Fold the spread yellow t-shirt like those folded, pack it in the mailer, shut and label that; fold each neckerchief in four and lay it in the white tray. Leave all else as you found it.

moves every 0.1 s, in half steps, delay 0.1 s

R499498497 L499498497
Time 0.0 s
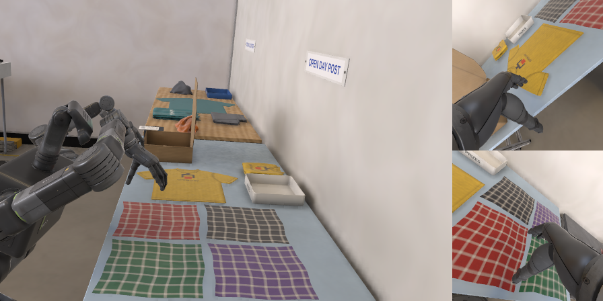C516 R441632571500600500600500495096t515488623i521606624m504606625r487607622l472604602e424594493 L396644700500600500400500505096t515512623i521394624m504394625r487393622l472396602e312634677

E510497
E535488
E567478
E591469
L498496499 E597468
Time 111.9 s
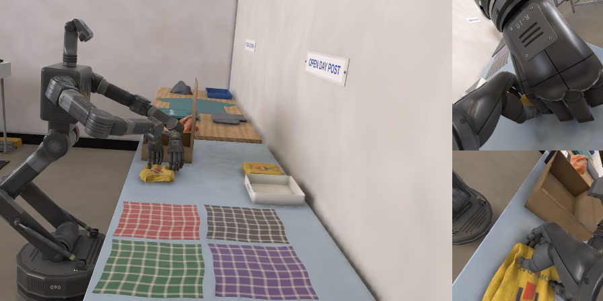C516 R421668718501598481497519598031t515523625i521569626m504570626r487569622l472574610e382603640 L446668716504598480483521596033t515478624i521429625m504430625r487430622l472426610e389612803

Rt500506500i500493500m500494500r500494500l500496500 Lt500497500i500506500m500505500r500505500l500504500
Rt500507500i500494500m500494500r500494500l500495500 Lt500497500i500506500m500505500r500505500l500505500
Rt500507499i500493499m500494499r500494500l500495500 Lt500496500i500506499m500505500r500505500l500505500
Ri500493499m500494499r500494500l500494500 Li500507499m500505500r500505500l500506500
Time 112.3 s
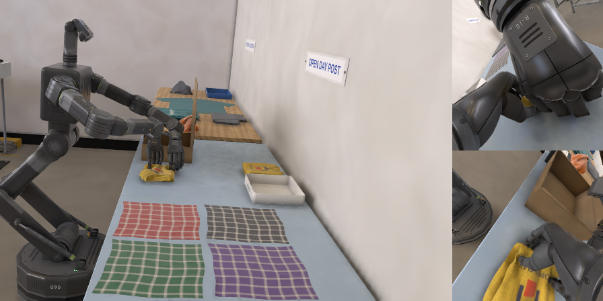C516 R421668718501598481497519598020t515526625i521561626m504562626r487562622l472569610e382603640 L446668716504598479483521596024t515475624i521434626m504436625r487436622l472431610e389612803

Rt500503499i500494500m500494500r500494500l500494500 Lt500496500i500507500m500505500r500505500l500506500
Ri500495500m500495500r500494500l500494500 Lt500496500m500505500r500505500l500506500
Ri500493499m500495500r500494499l500494500 Lt500495500i500503499m500506499r500505500l500506500
Ri500492498m500494499r500493499l500494500 Lt500495500i500502499m500506500r500505500l500506500
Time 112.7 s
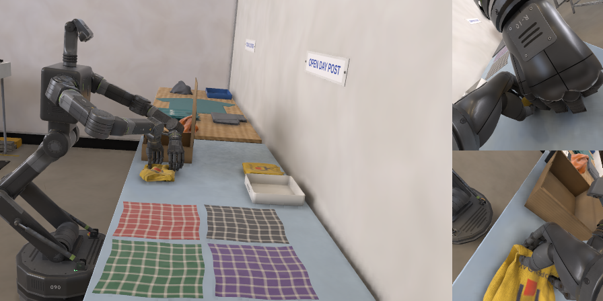C516 R421668718501598481497519598013t515527625i521555626m504555626r487555622l472561610e382603640 L446668716504598479483521596016t515471624i521439627m504442626r487443622l472439610e389613803

Rm500494499r500494500l500494499 Lt500495500i500501499m500506500r500506500l500506500
Rm500494499l501493499 L498504504502500500500t500494500m500506500r500506500l501506500
Rt501517496i499494498m501497499l501493500 Lt500494500m500507499r500506500l501506499
Rt503533489i498486494m501494496 Lt500493500
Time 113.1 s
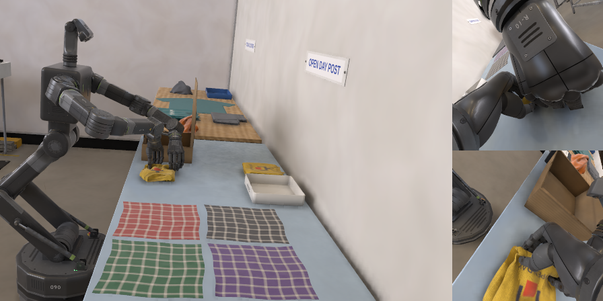C516 R421668718501598481497519598009t515526625i522550625m503550626r487548622l472553609e382603641 L446668716504598479483521596009t515467625i521438626m504447627r487450622l472447610e389613803

Rt505544479i497478489m501490493 Lt500492499
Rt505543479i497477489m501489494 Li500503499r500499500l500499500
Ri497477488 Lt502477491i499512496m501509495r500499500l500500501
Rt505543479i497476488m503488495 Lt505464482i499520493m502514493
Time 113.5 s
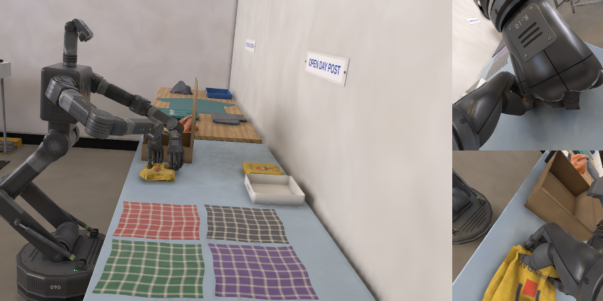C516 R421668718501598481497519598004t515531625i521550626m502550625r487548622l473549609e382603641 L446668716504598479483521596006t515464626i521438626m503449627r487453622l473450609e389612803

Ri497476487m504487494 Lt506459477i499523491m502516492l500501500
Rt505544478m501486493
Li497521491
Li494519491m503515491
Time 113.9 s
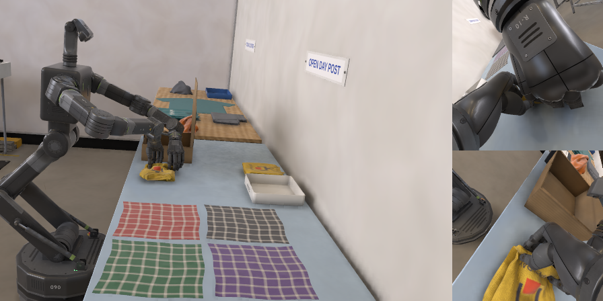C516 R421668718501598481497519598004t515531625i521550626m503550626r487548623l473549609e382603641 L446668716504598479483521596000t517459624i526442625m503449627r487452622l473451609e389612803

Lr500501500
hold
Li495520491
hold
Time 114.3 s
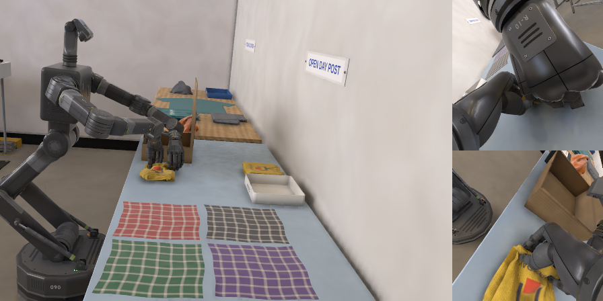C516 R421668718501598481497519598004t515531625i521550626m505550626r487548623l473549609e382603640 L446668716504598479484521596000t516458624i524442625m502449627r487453622l473451609e389612803

R496496500 L498500502
R496484498 L498486500502500500500
R497468494502500500500 L500470498504500500500
R499448494504500500500 L498450496504500500500
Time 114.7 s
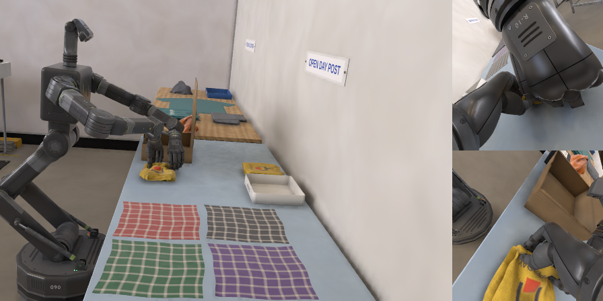C516 R420667717501598481497519598004t515531625i521550626m505550626r487548623l473549609e382602640 L446667716503598480484520596000t515458624i520441625m502449627r487453622l473451609e389612803

R497438494504500500500 L496436496504500500500
R496432496504500500500 L498430498504500500500
R496434498504500500500 L498430498504500500500e512452499
R498434500504500500500 L498434500504500500500
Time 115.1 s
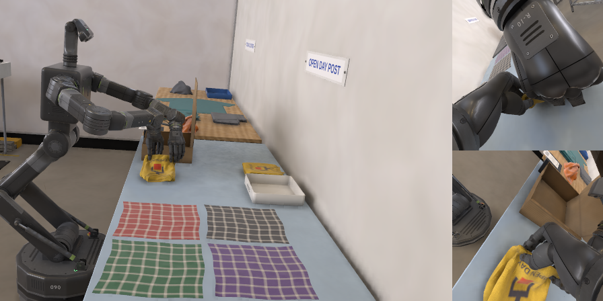C516 R420655716501599484497516599004t515531625i521550626m505550626r487548623l473549609e380599637 L446655715503598483484517597000t515458624i520441625m502450627r487453622l473451609e391605804

R498434502504500500500 L498432500504500500500
R498434502504500500500 L498434504504500500500
R500432504504500500500 L497430506504500500500
R497430508504500500500 L497430510506500501500
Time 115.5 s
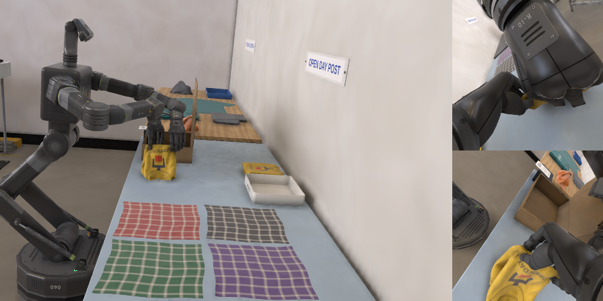C516 R420642716501599487497513599004t515531625i522550626m505550626r487548623l473549609e379594636 L446642715503599486484515598000t515458624i520441625m502450627r487453622l473451609e393597805

R497428512504500500500e506472501 L499428512
R497430514504500500500 L499430512504500502500e504452500
R497430514504500500500 L499430516504500502500
R497432516504500500500 L496432518506500501500
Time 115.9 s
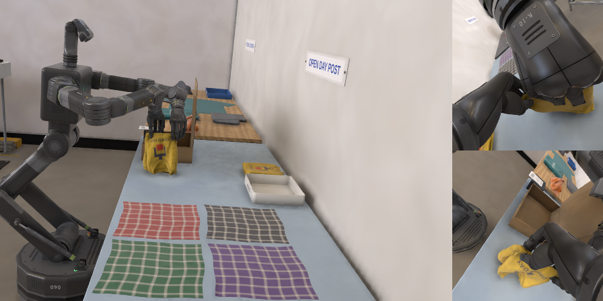C516 R420628718500600490497510599004t516532625i522551626m505550626r487548623l473549609e380589636 L446628717502599489483511598000t515458624i520441625m502450627r487453622l473451609e394588806

R496436518504500500500 L496436518504500500500
R498440520504500500500 L496438520504500500500
R498444522504500500500 L498442524504500500500
R498446524504500500500 L498446526504500500500
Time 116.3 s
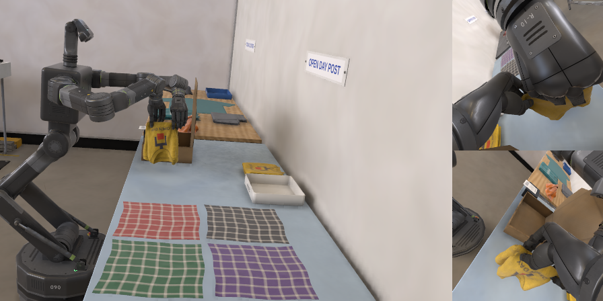C516 R420616721500600493497507600004t516532625i522551626m505550627r487548623l473549609e383585638 L446616721501600492483508598000t515458624i520441625m502450627r487453622l473451609e394580807

R495450530504500500500 L497452530504500500500
R497452540e522476526 L497452540
R496454550502500500500e524474528 L496452550502500500500
R495456558502500500500 L495454558502500502500
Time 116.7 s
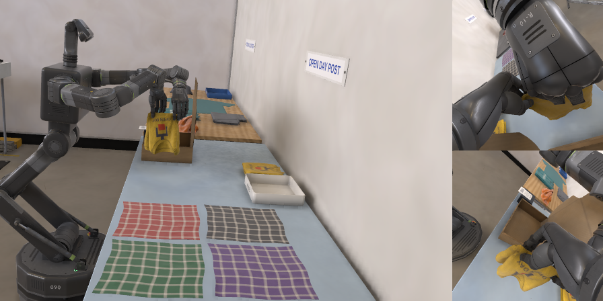C516 R420606728500600496497504600004t516532625i522551626m505550627r487548623l473549609e386582642 L446606727501600494483506598000t515458624i520441625m502450627r487453622l473451609e393575810

R495462562 L495460564504500502500e493478540
R495468564502500498500 L495468564e490476543
R495478562504500498500 L495478564e490486547
R495486562 L493488564502500500500
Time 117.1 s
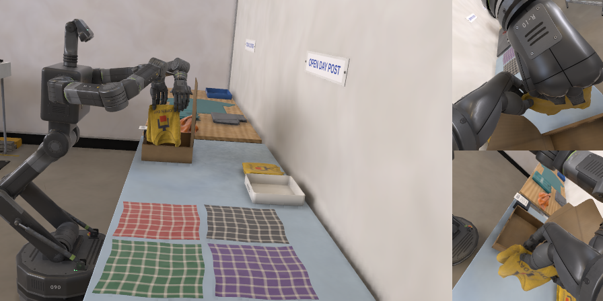C516 R419599740500600497497503600004t516532625i522551626m505550627r487548623l473549609e392577650 L445599739501600496483504598000t515458624i520441625m502450627r487453622l473451609e392570819

R495496562 L495496564
R495498562502500500500 L495498564
R495500564 L494500566
R493502564 L494502566
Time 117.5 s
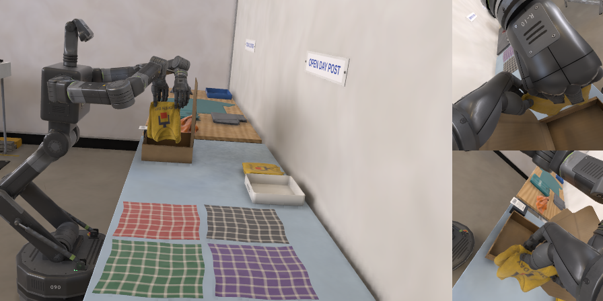C516 R418599752500600499497501600004t516532625i522551626m505550627r487548623l473549609e397575659 L444599752501600497483503599000t515458624i520441625m502450627r487453622l473451609e390570829

R493504560 L495502562
R494504548502500498500 L494502550
R495502532 L495502532
hold
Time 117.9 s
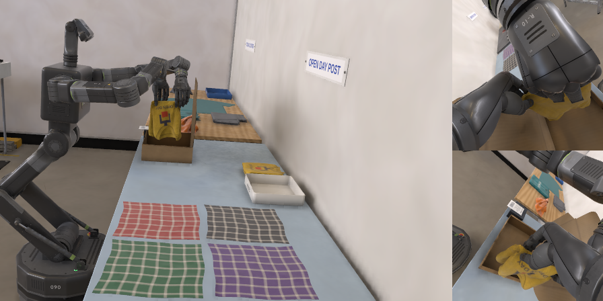C516 R417600763500600499497501600004t516532625i522551626m505550627r487548623l473549609e400575668 L443599763501600496483504598000t515458624i520441625m502450627r487453622l473451609e387573838

R498498502
L498498498
hold
hold
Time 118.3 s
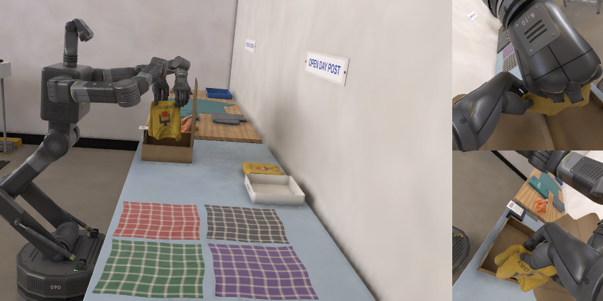C516 R417600764500600500497500600004t516532625i522551626m505550627r487548623l473549609e401575669 L443600764500600497483503599000t515458624i520441625m502450627r487453622l473451609e386573839

hold
hold
L496498498
hold
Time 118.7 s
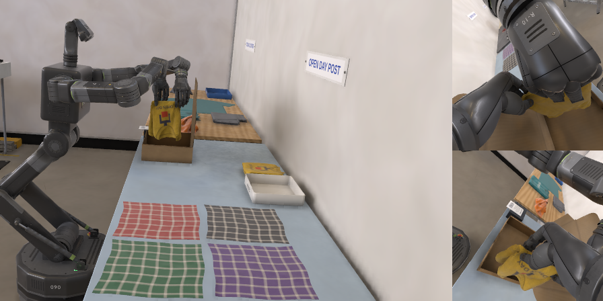C516 R417600764500600500497500600004t516532625i522551626m505551627r487548623l473549609e401575669 L443600764500600497483503599000t515458624i520441625m502450627r487453622l473451609e386573839

hold
hold
hold
hold
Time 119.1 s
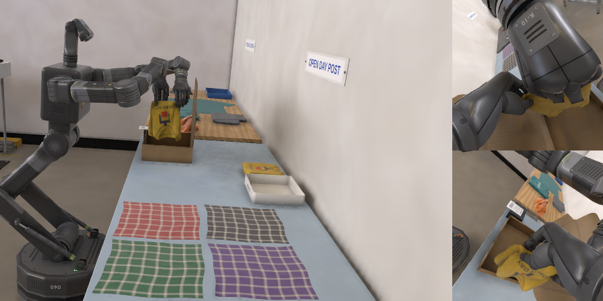C516 R417600764500600500497500600004t516532625i522551626m505551627r487548623l473549609e401575669 L443600764500600497483503599000t515458624i520441625m502450627r487453622l473451609e386573839

hold
hold
hold
hold
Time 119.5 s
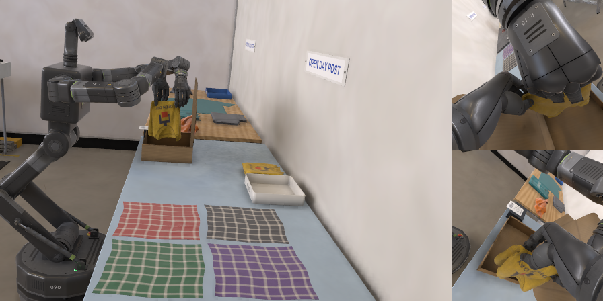C516 R417600764500600500497500600004t516532625i522551626m505551627r487548623l473549609e401575669 L443600764500600497483503599000t515458624i520441625m502450627r487453622l473451609e386573839

hold
hold
hold
hold
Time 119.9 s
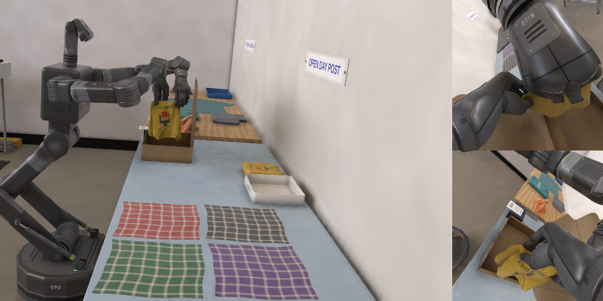C516 R417600764500600500497500600004t516532625i522551626m505551627r487548623l473549609e401575669 L443600764500600497483503599000t515458624i520441625m502450627r487453622l473451609e386573839

hold
hold
hold
hold
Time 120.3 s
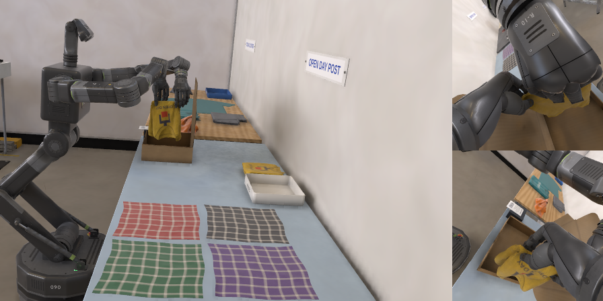C516 R417600764500600500497500600004t516532625i522551626m505551627r487548623l473549609e401575669 L443600764500600497483503599000t515458624i520441625m502450627r487453622l473451609e386573839

hold
hold
hold
hold
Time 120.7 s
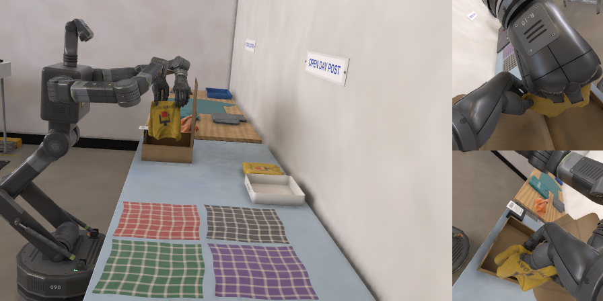C516 R417600764500600500497500600004t516532625i522551626m505551627r487548623l473549609e401575669 L443600764500600497483503599000t515458624i520441625m502450627r487453622l473451609e386573839

R497502510 L497500512e495498510
R496506522e505496516 L498504526e495500516
R495512534 L497512538e490506525
R497516536 L497516538
R496528528 L495528530
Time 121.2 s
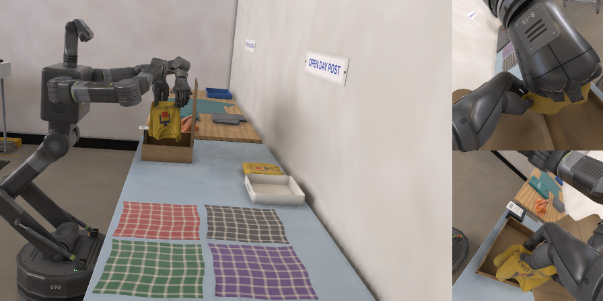C516 R417601767500600500497500600004t516532625i522551626m505551627r487548623l473549609e401574672 L443601768501600497483503599000t515458624i520441625m502450627r487453622l473451609e385573842

R497534516 L496532518
R497542508 L497542508
R498548504 L498546504
R498548502 L498550502
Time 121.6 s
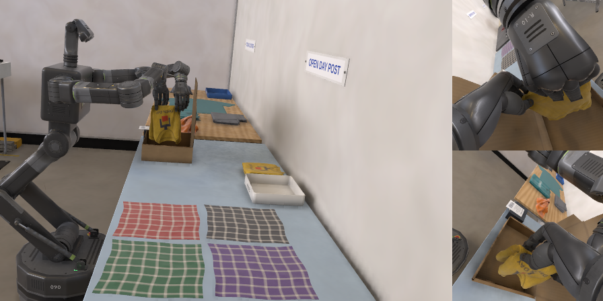C516 R417608772500600500497500600004t516532625i522551626m505551627r487548623l473549609e403578675 L442608772501600496483504598000t515458624i520441625m502450627r487453622l473451609e383577846

R498548498e499522494 L498546500
R497546494e497520490 L496548496502500500500
R497546490e495522484 L499546490
R499546488 L499546486502500500500
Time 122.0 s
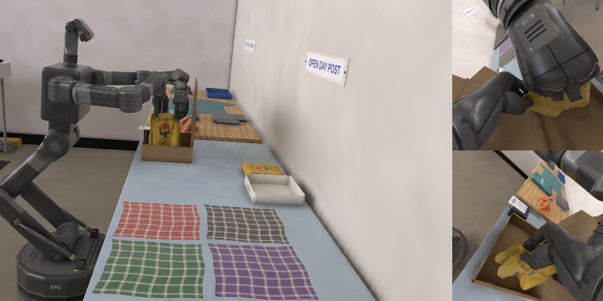C516 R417618772500600500497500600004t516532625i522551626m505551627r487548623l473549609e402582674 L442618773500600497483503599000t515458624i520441625m502450627r487453622l473451609e383582847

R501544488 L499544488
R498540496 L498540496502500500500e500514498
R495540508 L497540508502500500500
R494538522 L496536522
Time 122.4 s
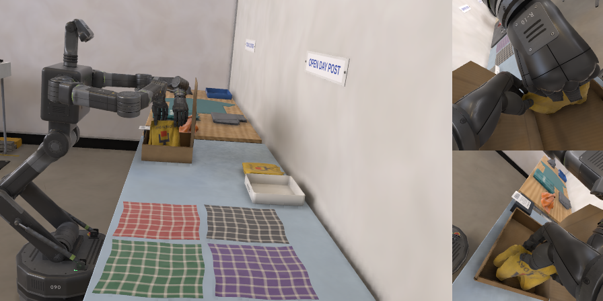C516 R417627770500600500497500600004t516532625i522551626m505551627r487548623l473549609e402587671 L442627771500600498483502599000t515458624i520441625m502450627r487453622l473451609e383587846

R495536532 L495536532502500500500
R495534536 L495532536504500500500
R495532536 L495532536
R495528534502500500500 L495528534504500498500
